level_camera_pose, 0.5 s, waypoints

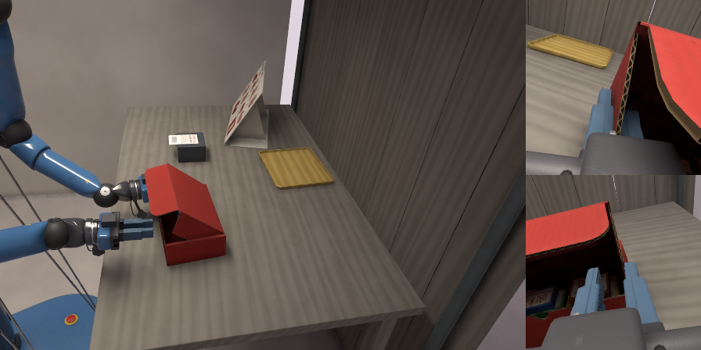R -249 711 768, 96 8 26, 26 2 -97, 24. L -213 733 1017, 92 -1 39, 39 -7 -92, 7. Base. Camera 843, 4 56 83, 100 -8 0
R438678442596508526526502403024 L447683504592499539539493408007 B500500500

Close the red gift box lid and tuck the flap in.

R430666450588537529538481410070 L447683504592499539539493408000
